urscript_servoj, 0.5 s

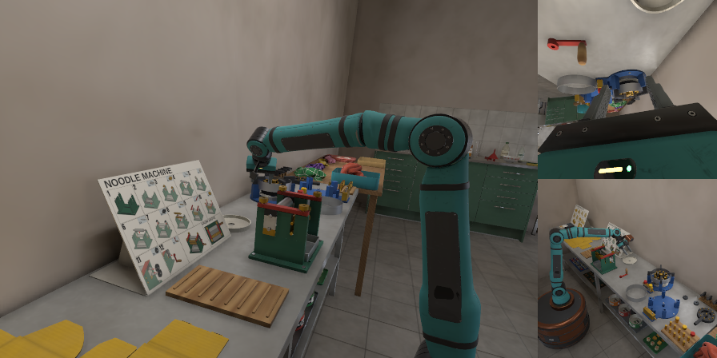R joints 21 6 96 -40 58 71, 713 -375 185, 17 -65 -75, 97 25 0, 62. Base. Camera 333 783 455, 28 -94 -21, -95 -31 8
servoj([0.3614, 0.1076, 1.6751, -0.6991, 1.0066, 1.2314])
rq_move(112)
set_base([0.000, 0.000, 0.0000])

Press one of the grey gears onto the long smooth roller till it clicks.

servoj([0.3617, 0.1074, 1.6751, -0.6982, 1.0072, 1.2309])
set_base([-0.003, -0.054, 0.0000])
